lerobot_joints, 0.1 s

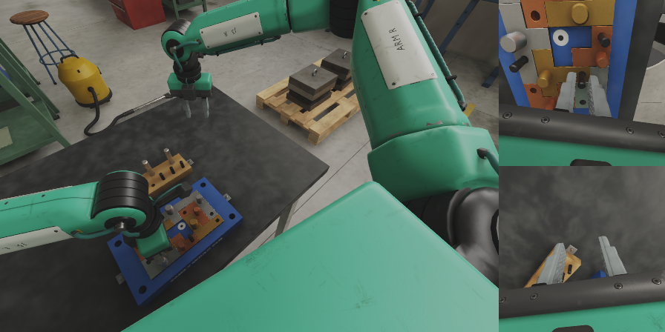R joints 110 29 -119 86 -71 72 80, 660 -167 148, 1 1 -100, -50 -87 -1, 45. L joints 80 27 -94 132 -102 90 15, 356 52 68, 0 0 -100, -100 0 0, 17. Torso joints 648. Base. Camera 120 -38 571, 52 -31 -79, -50 -86 0
{"right_j1.pos": 110.0, "right_j2.pos": 29.1, "right_j3.pos": -119.2, "right_j4.pos": 86.5, "right_j5.pos": -70.7, "right_j6.pos": 72.0, "right_j7.pos": 79.9, "right_grip.pos": 41, "left_j1.pos": 80.2, "left_j2.pos": 27.0, "left_j3.pos": -94.0, "left_j4.pos": 131.9, "left_j5.pos": -102.4, "left_j6.pos": 89.8, "left_j7.pos": 15.4, "left_grip.pos": 15, "t1.pos": 647.8, "forward.pos": 0.0, "left.pos": 0.0, "turn_left.pos": 0.0}

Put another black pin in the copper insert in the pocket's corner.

{"right_j1.pos": 110.1, "right_j2.pos": 29.1, "right_j3.pos": -119.2, "right_j4.pos": 86.5, "right_j5.pos": -70.7, "right_j6.pos": 72.0, "right_j7.pos": 79.9, "right_grip.pos": 41, "left_j1.pos": 81.0, "left_j2.pos": 27.1, "left_j3.pos": -93.1, "left_j4.pos": 132.3, "left_j5.pos": -101.1, "left_j6.pos": 90.3, "left_j7.pos": 15.5, "left_grip.pos": 22, "t1.pos": 647.9, "forward.pos": 0.0, "left.pos": 0.0, "turn_left.pos": 0.0}
